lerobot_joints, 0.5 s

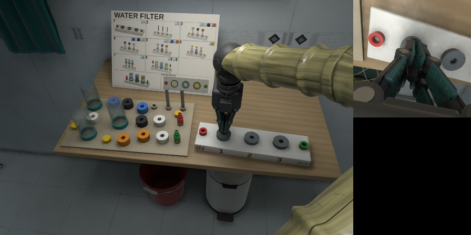R joints 129 37 42 104 -63 -64 40, 738 -217 93, -1 -1 -100, 14 -99 1, 5. Torso joints 582. Base. Camera 159 -322 722, 63 29 -72, 36 -93 -6
{"j1.pos": 129.3, "j2.pos": 37.2, "j3.pos": 41.7, "j4.pos": 104.4, "j5.pos": -63.1, "j6.pos": -64.5, "j7.pos": 39.8, "grip.pos": 4, "t1.pos": 582.4, "forward.pos": 0.0, "left.pos": 0.0, "turn_left.pos": 0.0}

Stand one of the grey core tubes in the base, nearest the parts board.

{"j1.pos": 129.2, "j2.pos": 37.2, "j3.pos": 41.7, "j4.pos": 104.4, "j5.pos": -63.1, "j6.pos": -64.4, "j7.pos": 39.3, "grip.pos": 23, "t1.pos": 582.4, "forward.pos": 0.2, "left.pos": 0.0, "turn_left.pos": 0.0}
